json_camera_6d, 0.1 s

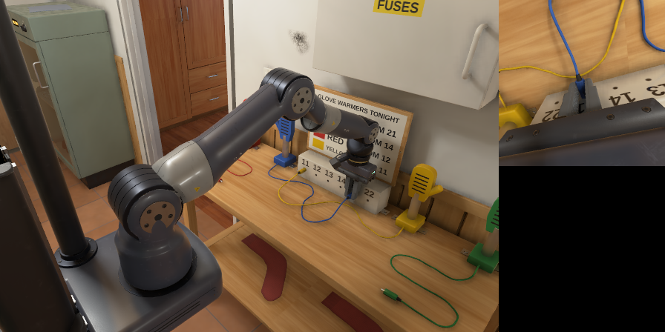R 320 88 1098, 0 85 52, -68 -38 63, 13. Base. Camera 699, -1 -85 -52
{"arm": {"position": [0.320, 0.088, 1.098], "rotation": [-0.734, 0.356, -0.578, -0.679, -0.381, 0.628], "gripper": 0.013}, "base": [0.000, 0.000, 0.000]}

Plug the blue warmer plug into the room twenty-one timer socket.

{"arm": {"position": [0.320, 0.090, 1.098], "rotation": [-0.735, 0.360, -0.575, -0.678, -0.380, 0.629], "gripper": 0.000}, "base": [0.000, 0.000, 0.000]}
